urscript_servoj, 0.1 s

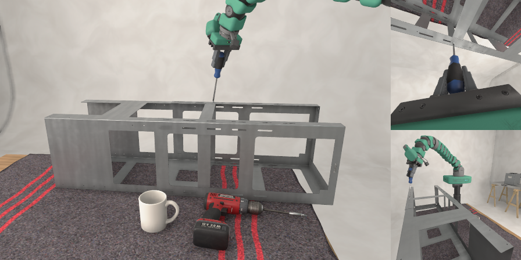R joints 78 23 -20 3 6 22 19, 573 -625 1158, 28 -39 -88, 83 55 2, 29. Torso joints 476. Camera 520 536 1257, 12 -95 -30, -99 -12 0
servoj([1.3633, 0.3959, -0.3486, 0.0582, 0.1022, 0.3836, 0.3276])
rq_move(188)
set_torso([0.476])

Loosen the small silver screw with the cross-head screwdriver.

servoj([1.4521, 0.4177, -0.3845, 0.0236, 0.1530, 0.4017, 0.0408])
rq_move(211)
